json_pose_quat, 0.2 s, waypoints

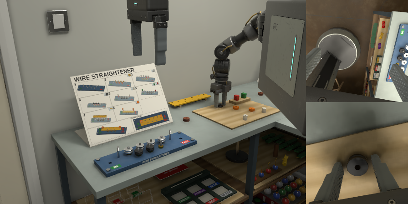R 159 -728 23, 0 0 -100, -78 -62 0, 46. L 457 107 443, 0 0 -100, 50 -87 0, 110. Base. Camera 396 734 554, 8 -94 -33, -100 -7 -3
{"right": {"position": [0.159, -0.728, 0.023], "rotation": [0.001, 0.900, -0.436, 0.001], "gripper": 0.046}, "left": {"position": [0.457, 0.107, 0.443], "rotation": [0.002, 0.966, 0.257, 0.000], "gripper": 0.110}, "base": [0.000, 0.000, 0.000]}

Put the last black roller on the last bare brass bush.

{"right": {"position": [0.159, -0.727, 0.023], "gripper": 0.021}}
